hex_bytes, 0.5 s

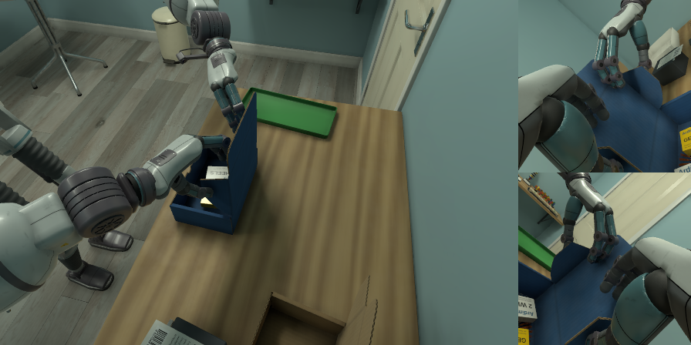R -91 530 421, 52 81 26, 45 -52 72, 61, tips 21 17 154, 30 98 154, 5 98 154. L -49 529 586, 36 81 -45, -10 52 85, 61, tips 21 -17 153, 30 -98 155, 6 -97 155. Base. Camera 1529, 0 78 63, 100 0 0

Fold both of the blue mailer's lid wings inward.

70E6F37B47FB88C50883F8038157F480080080080080080071191A7B8808885AD681C8097EF801800800800800800800800800800
